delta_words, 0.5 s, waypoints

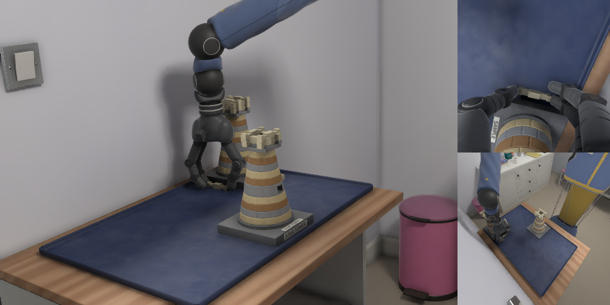R -63 485 1472, 1 100 0, -90 1 44, 59, tips 0 -41 177, 15 37 177, -15 43 178. Base. Camera 515, -2 27 96, 100 7 0

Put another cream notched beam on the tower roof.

R right 9 up 44 near 30 close 1t500501500i500503501m500496500 B500500500
